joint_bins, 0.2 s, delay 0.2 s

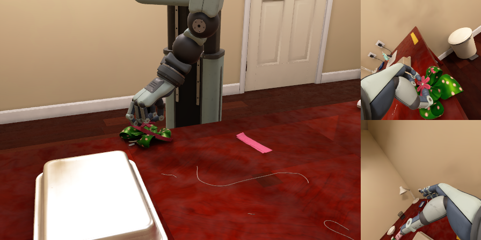R joints 144 30 10 142 -59 57 -4, 489 -80 429, 51 86 -6, 86 -51 8, 81, tips 13 -10 103, 18 89 104, 3 90 105, -11 90 102. L joints 109 10 7 116 -20 35 -46, 436 113 36, 0 -7 -100, -86 50 -4, 15, tips 14 -19 90, 14 -57 92, 6 -38 54, -8 -35 48. Torso joints 752. Camera 1124 526 395, -83 -39 -40, -43 90 0

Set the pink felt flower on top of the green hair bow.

128 128 128 128 128 128 128 255 128 128 128 128 128 128 128 128 128 128 128 128 127 128 128 127 128 128 128 48 128 128 128 128 128 128 128 128 129 128 128 129 128
